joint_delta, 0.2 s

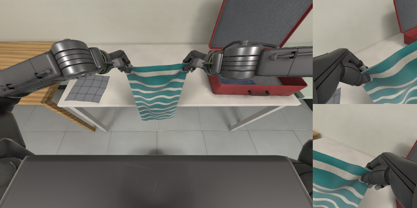R joints 121 59 -117 141 47 -53 108, 447 -103 1132, 16 42 -89, 98 -1 18, 0, tips 13 39 105, 20 47 107, 1 45 107, -11 38 102, -23 40 92. L joints 71 57 -62 141 49 -76 86, 449 102 1131, 16 -38 -91, -99 0 -17, 0, tips 13 -31 106, 18 -42 106, 3 -45 107, -11 -38 102, -24 -40 92. Torso joints 783. Base. Head 0 60. Camera 120 0 1436, 50 0 -87, 0 -100 0

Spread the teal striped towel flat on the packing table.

R490500501501489499503500t503530484i496481491m502489495r500499499l500500500 L493500500500493502500500t504469485i498515493m501510495r500500500l500500500 T477 B500500500 E500500
